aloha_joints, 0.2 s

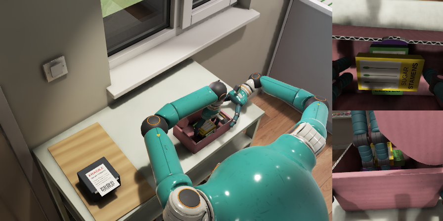R joints 45 69 -28 80 144 -80 -7, 463 -249 46, -11 95 -31, 99 11 0, 126, tips 0 -76 144, 12 75 145, -12 74 146. L joints 110 11 -73 78 79 -92 7, 437 -151 48, 9 3 -100, -12 99 2, 96, tips 0 57 146, 12 -56 146, -12 -56 147. Torso joints 408. Base. Camera -262 546 1242, 54 -38 -75, -55 -83 2
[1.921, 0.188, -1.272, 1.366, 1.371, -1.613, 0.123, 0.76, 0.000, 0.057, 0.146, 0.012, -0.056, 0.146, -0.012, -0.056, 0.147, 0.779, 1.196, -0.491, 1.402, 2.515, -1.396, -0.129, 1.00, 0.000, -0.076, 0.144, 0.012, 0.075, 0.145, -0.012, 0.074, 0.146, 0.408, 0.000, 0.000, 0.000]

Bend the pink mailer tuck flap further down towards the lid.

[1.922, 0.189, -1.271, 1.366, 1.372, -1.615, 0.123, 0.77, 0.000, 0.058, 0.146, 0.012, -0.056, 0.146, -0.012, -0.056, 0.147, 0.779, 1.196, -0.491, 1.402, 2.515, -1.395, -0.129, 0.94, 0.000, -0.053, 0.151, 0.012, 0.059, 0.150, -0.012, 0.052, 0.151, 0.408, 0.000, 0.000, 0.000]
